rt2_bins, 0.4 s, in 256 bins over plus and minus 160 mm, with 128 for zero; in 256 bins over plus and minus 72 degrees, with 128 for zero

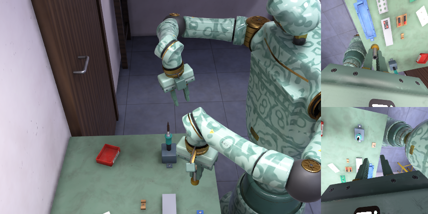R 408 -90 1131, -17 6 -98, -98 -8 17, 32. L 456 182 1072, 0 -1 -100, 69 -72 1, 11. Base. Camera 714 791 1932, -19 -72 -67, -96 28 -4

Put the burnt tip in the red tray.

0 161 101 81 122 113 173 181 128 128 128 128 128 128 255 128 128 128
